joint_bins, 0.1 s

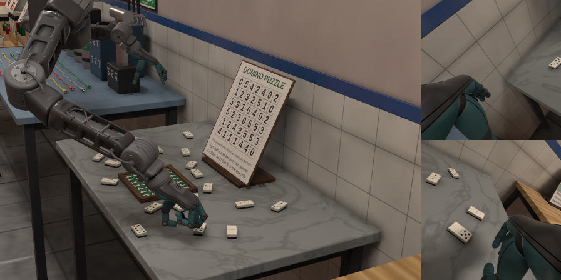R joints -39 51 29 79 73 -35 -19, 315 -704 41, -1 0 -100, 96 -29 -1, 18, tips 17 23 106, 17 70 107, 6 43 74, -10 40 66. L joints -58 41 24 144 26 -53 26, 295 352 155, 0 0 -100, -100 0 0, 96, tips 15 12 123, 21 -106 124, 4 -106 125, -13 -107 122. Torso joints 426. Camera 166 -2021 755, 15 93 -34, 99 -15 2

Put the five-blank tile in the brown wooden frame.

131 128 124 134 114 127 146 49 128 128 128 128 128 128 128 128 128 128 128 128 128 128 128 128 128 128 128 255 128 128 128 128 128 128 128 128 128 128 128 128 128
